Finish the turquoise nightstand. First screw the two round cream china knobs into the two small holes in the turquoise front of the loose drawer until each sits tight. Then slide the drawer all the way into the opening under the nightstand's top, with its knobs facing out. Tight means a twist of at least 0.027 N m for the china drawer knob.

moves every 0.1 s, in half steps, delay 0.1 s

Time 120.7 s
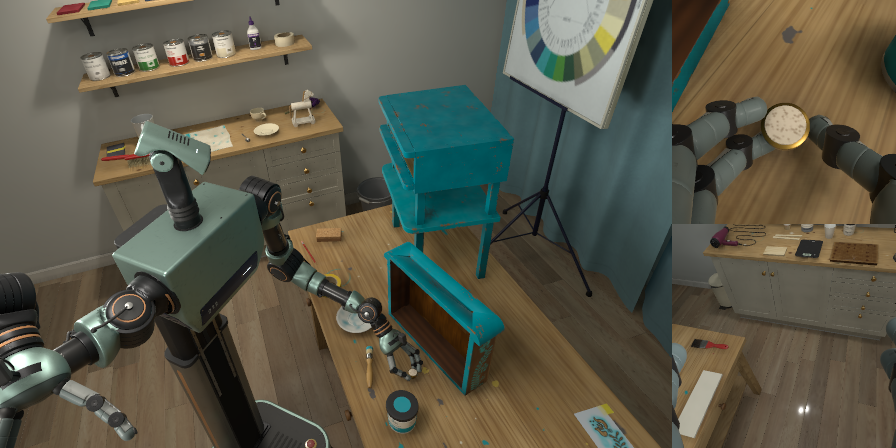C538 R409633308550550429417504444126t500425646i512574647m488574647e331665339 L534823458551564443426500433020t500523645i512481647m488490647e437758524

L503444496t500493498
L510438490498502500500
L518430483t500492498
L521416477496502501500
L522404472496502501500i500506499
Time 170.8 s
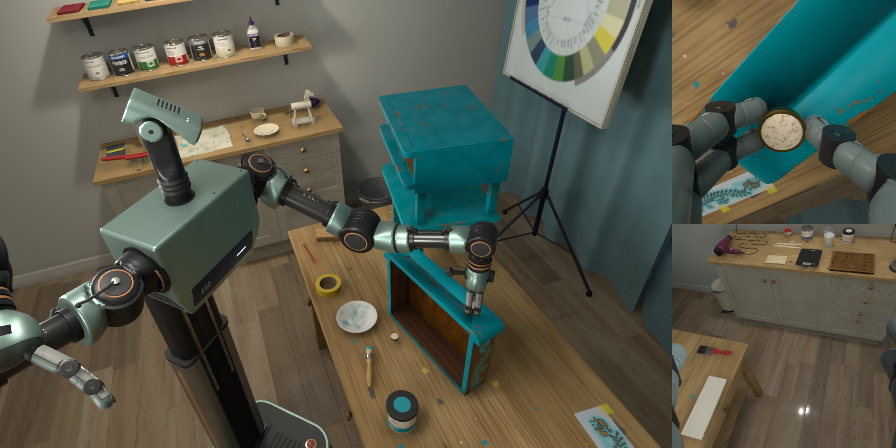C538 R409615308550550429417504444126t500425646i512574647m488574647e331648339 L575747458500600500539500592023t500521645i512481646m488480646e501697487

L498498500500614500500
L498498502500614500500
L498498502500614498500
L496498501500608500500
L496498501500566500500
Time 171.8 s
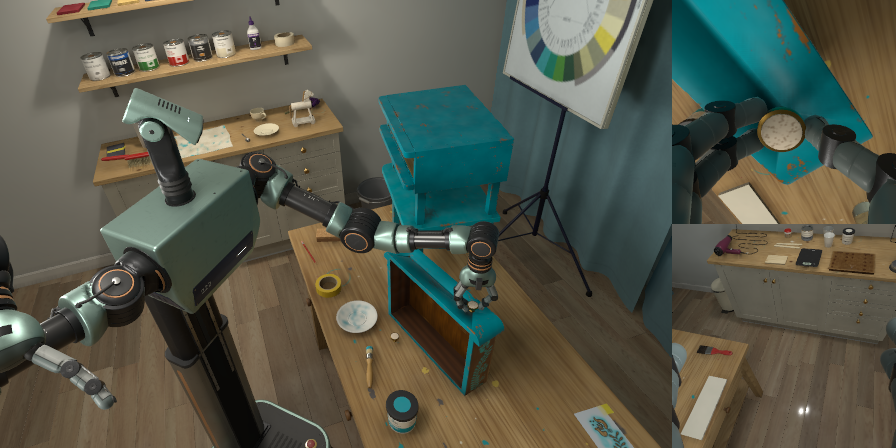C538 R409615308550550429417504444126t500425646i512574647m488574647e331648339 L575747458500600500599500484023t500521645i512481646m488480646e501697487

L495498503500498500500t500495498i500503499m500503499
L497498504500494500500t500499500i500500501m500500501
L497498504500490500500t500501500i500498500m500498500
L498496502500486500500t500502500i500497500m500497500
L498498502500462500500t500503500i500496500m500497500
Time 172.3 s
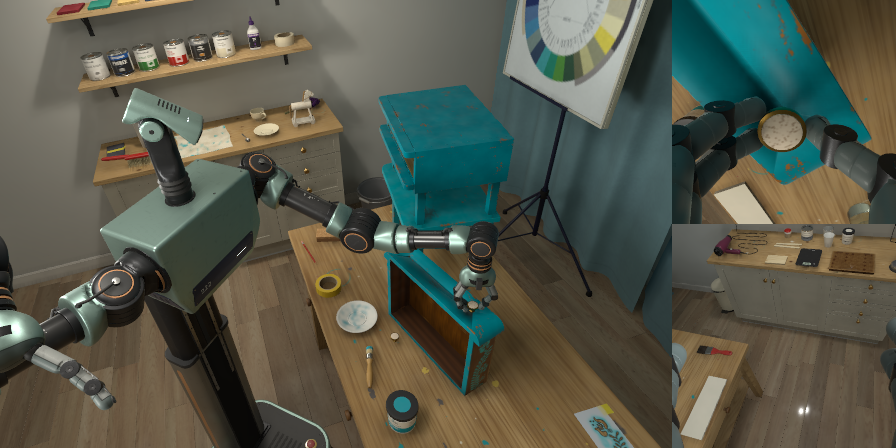C538 R409615308550550429417504444126t500425646i512574647m488574647e331648339 L575747458500600500599500487025t500522645i512480646m488479647e501697487

L497498504498424500500i500497500
L497498504498398500500i500499500
L497498504500390502500t500502500i500499500m500498500
L498498502500388502500i500498500
L500498502500388500500
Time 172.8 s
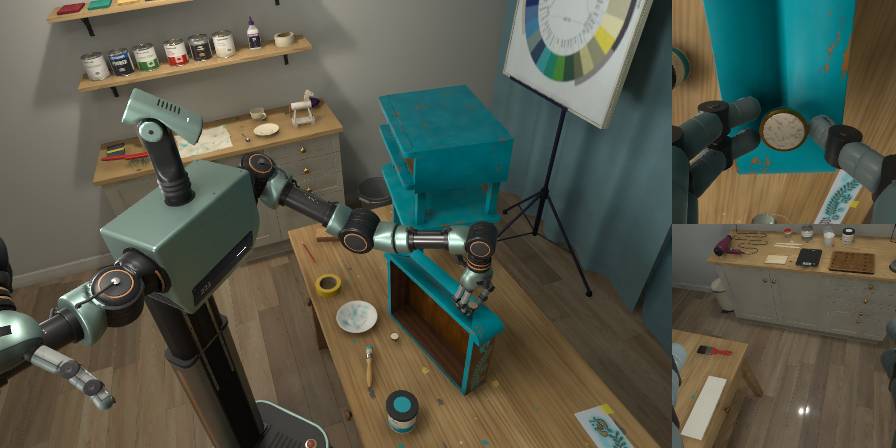C538 R409615308550550429417504444126t500425646i512574647m488574647e331648339 L575747458500600500585500553031t500525645i512477646m488476646e501697487

L497498504500388500500
L497498504500386500500i500499501
L497500504500388500500
L499498504500388500500
L499498504500386502500
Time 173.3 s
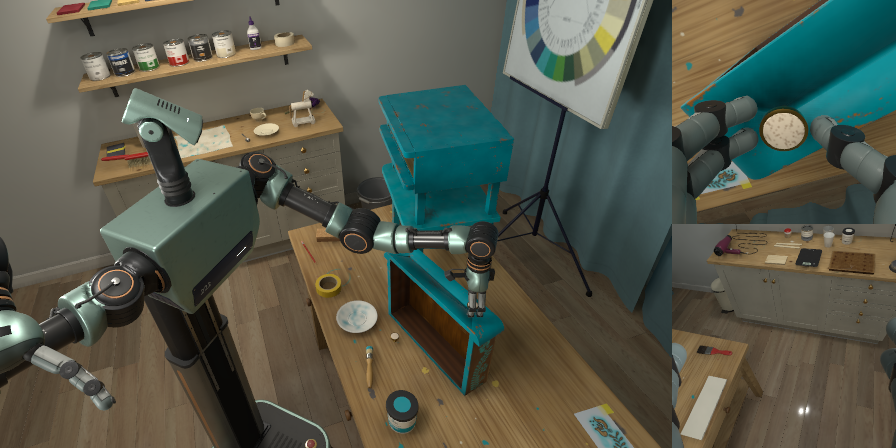C538 R409615308550550429417504444126t500425646i512574647m488574647e331648339 L575747458500600500500500600034t500526645i512474647m488475646e501697487

L499498504498388500500
L498498502498388500500
L497498504500388500500
L497498504500388502500
L498498502500390502500
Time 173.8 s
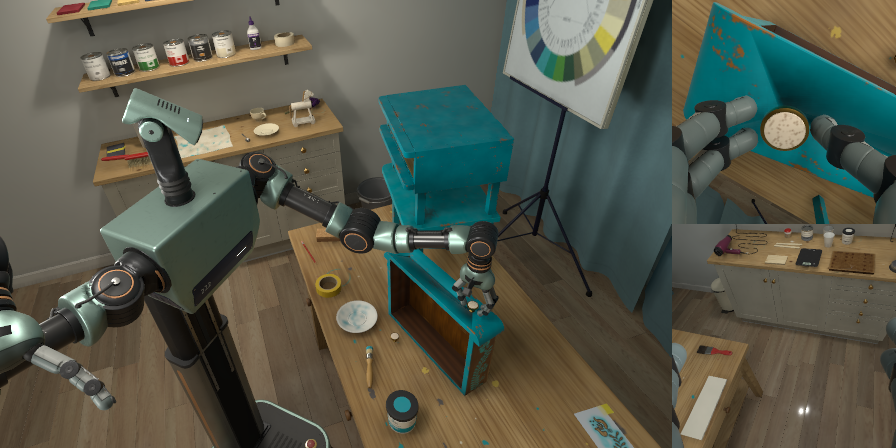C538 R409615308550550429417504444126t500425646i512574647m488574647e331648339 L575746458500600500414500551034t500526645i512474647m488475646e501697487

L498498502500388500500
L498498502500386500500
L497500504500388500500
L499498504500390500500
L497498504500388500500
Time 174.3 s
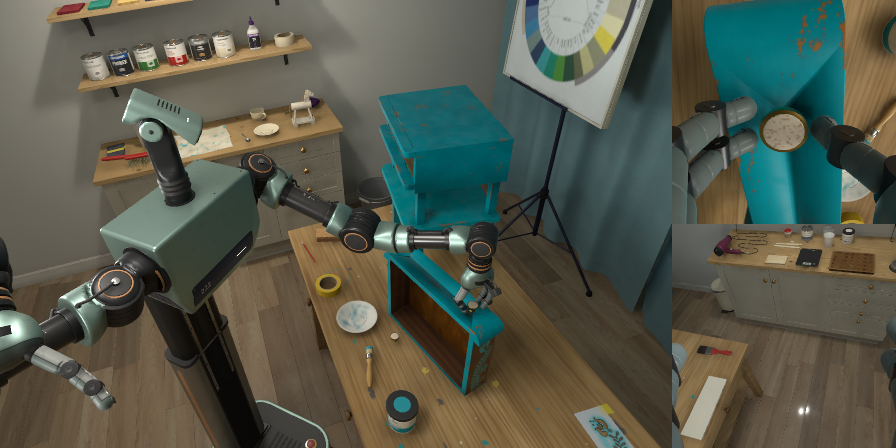C538 R409615308550550429417504444126t500425646i512574647m488574647e331648339 L575747458500600500411500454034t500526645i512474647m488475646e501697487

L497498504500388500500
L497498504500388500500
L499498504500386500500
L497498504500390500500
L498498502500390500500
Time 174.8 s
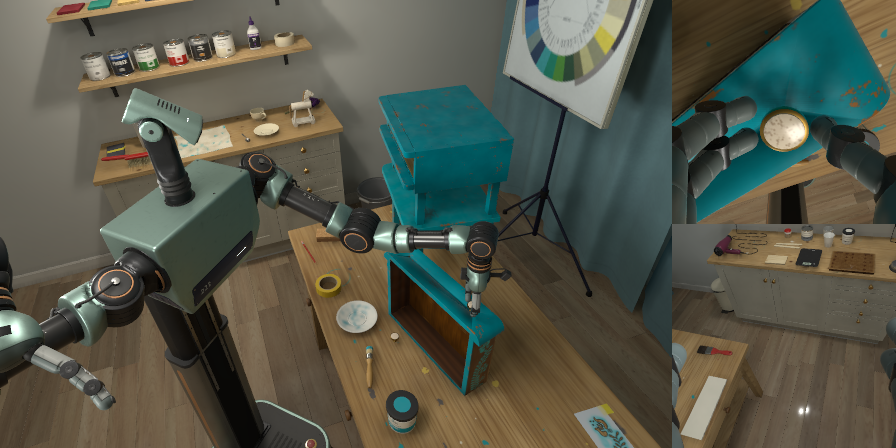C538 R409615308550550429417504444126t500425646i512574647m488574647e331648339 L575747458500600500493500400034t500526645i512474647m488475646e501697487

L498498502500388500500
L500498502500388500500
L497498504500412500500
L497498504498456500500
hold
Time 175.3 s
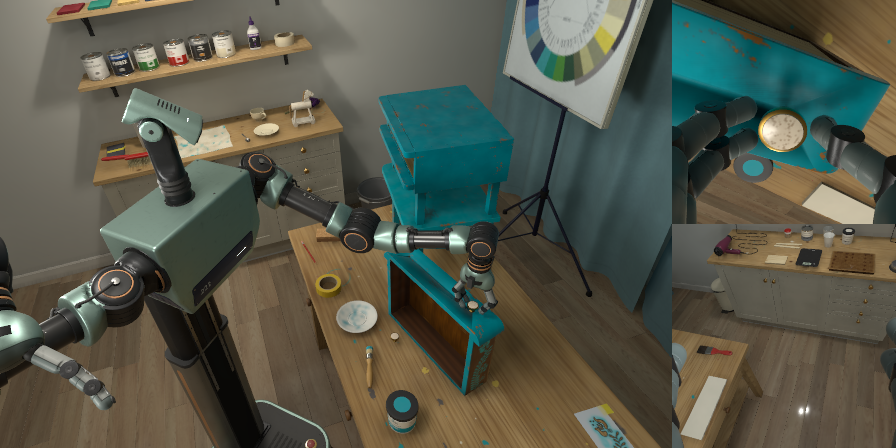C538 R409615308550550429417504444126t500425646i512574647m488574647e331648339 L575746458500600500578500437034t500526645i512474647m488475646e501697487

L499498504500500500500
hold
L498498502
hold
hold
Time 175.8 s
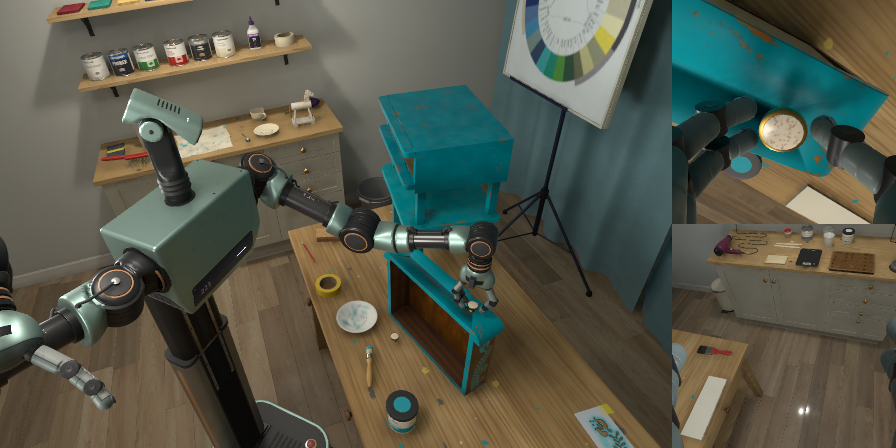C538 R409615308550550429417504444126t500425646i512574647m488574647e331648339 L575747458500600500581500441034t500526645i512474647m488475646e501697487

L495498503
hold
hold
hold
L500498502500504500500t500495500i500506500m500505500
L498498502500516500500
